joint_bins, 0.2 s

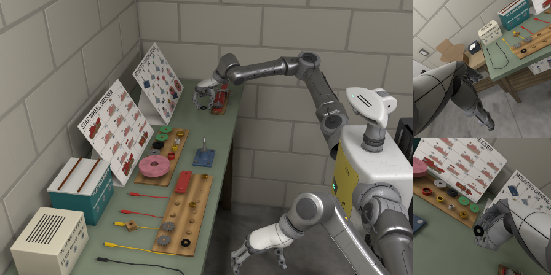R joints 64 104 -59 107 85 -57 39, 594 -576 142, 1 1 -100, 98 -20 1, 24, tips 15 31 134, 26 73 135, 7 69 135, -11 46 60. L joints 18 89 21 138 89 -93 52, 461 401 202, 0 0 -100, -100 0 0, 104, tips 9 10 133, 25 -112 135, 7 -113 135, -11 -113 131. Torso joints 615. Base. Camera 610 1180 1083, -1 -85 -53, -100 2 0

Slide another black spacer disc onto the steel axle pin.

121 138 127 111 148 139 97 22 128 128 128 128 128 128 128 128 128 128 128 128 128 128 128 128 128 128 128 255 128 128 128 128 128 128 128 128 128 128 128 128 128 128 128 128
